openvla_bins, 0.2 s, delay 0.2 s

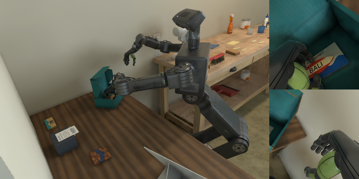R -34 -204 1524, 10 86 49, -92 -11 38, 43, tips 15 18 124, 21 76 125, 4 75 125, -13 76 122, -28 78 109. L -180 74 1480, 10 86 49, 95 6 -30, 18, tips 17 -23 108, 18 -66 109, 6 -45 62, -10 -43 56, -22 -42 51. Base. Camera 778, -10 -87 -49

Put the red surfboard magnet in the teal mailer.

129 128 128 128 128 128 113 128 128 128 128 128 128 128 128 128 128 128 128 128 128 128 129 128 128 128 128 128 160 128 144 136 128 106 135 128 129 132 128 129 131 128 129 130 128 128 128
